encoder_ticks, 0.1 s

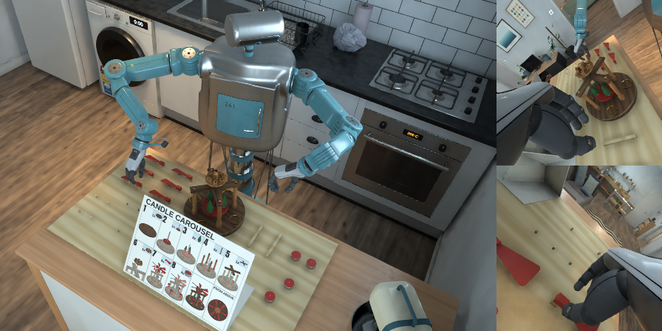R joints 72 69 -91 120 -146 66 -98, 455 -332 964, 0 0 -100, 96 -28 0, 14, tips 15 26 125, 15 67 126, 6 43 74. L joints 90 43 -65 66 111 -91 -58, 535 252 1181, 0 0 -100, -9 100 0, 21, tips 16 -29 125, 24 -64 125, 7 -65 126. Torso joints 389. Base. Camera 1540 286 2264, -70 -11 -70, -23 97 8
2870,2838,1008,3409,390,2794,937,14,15,26,125,15,67,126,6,43,74,3077,2534,1314,2803,3308,1009,1390,21,16,-29,125,24,-64,125,7,-65,126,389,0,0,2048

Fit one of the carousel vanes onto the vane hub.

2857,2830,1004,3403,368,2794,953,14,15,26,125,15,68,126,6,43,74,3077,2534,1314,2803,3307,1010,1392,20,16,-28,124,24,-64,125,7,-65,126,389,0,0,2048
